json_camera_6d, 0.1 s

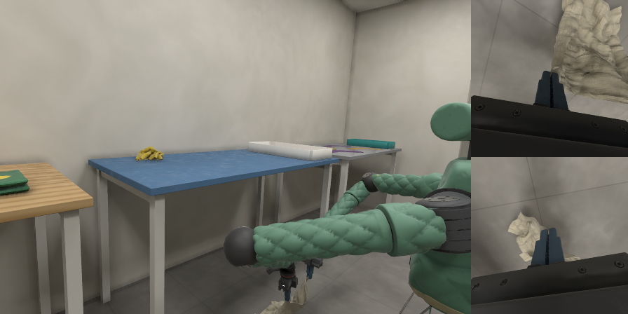R 399 642 1430, -8 99 11, 73 13 -67, 2. L 245 661 1246, 5 97 23, 50 -22 83, 2. Base. Camera 1040, 4 -99 -14
{"right": {"position": [0.399, 0.642, 1.430], "rotation": [0.674, -0.027, 0.738, 0.735, 0.128, -0.666], "gripper": 0.002}, "left": {"position": [0.245, 0.661, 1.246], "rotation": [-0.862, -0.071, 0.502, 0.504, -0.222, 0.835], "gripper": 0.002}, "base": [0.000, 0.000, 0.000]}

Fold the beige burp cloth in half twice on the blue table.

{"right": {"position": [0.403, 0.620, 1.428], "rotation": [0.680, -0.017, 0.733, 0.729, 0.125, -0.673], "gripper": 0.000}, "left": {"position": [0.241, 0.640, 1.240], "rotation": [-0.927, -0.028, 0.374, 0.368, -0.253, 0.895], "gripper": 0.000}, "base": [0.000, 0.000, 0.000]}
